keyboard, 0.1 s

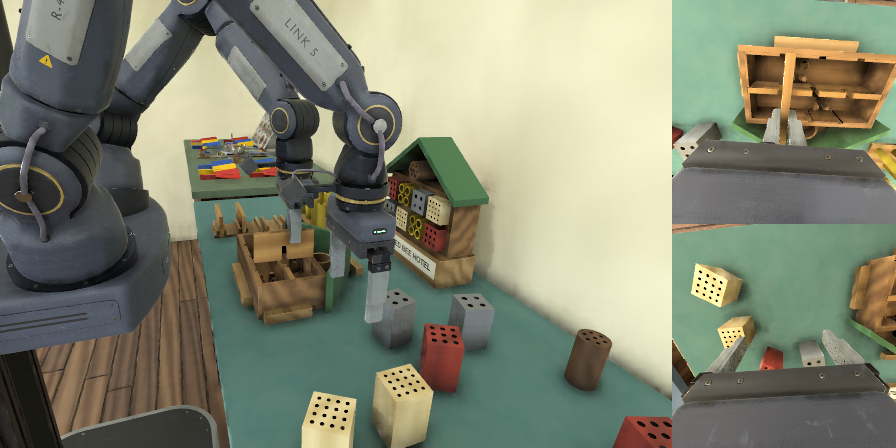R 36 264 456, 0 100 0, -37 0 93, 110. L -71 289 697, 0 100 1, -34 -1 94, 9. Base. Camera 1201, 2 35 94, 100 -4 0

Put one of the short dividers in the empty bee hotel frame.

L> s1 x9
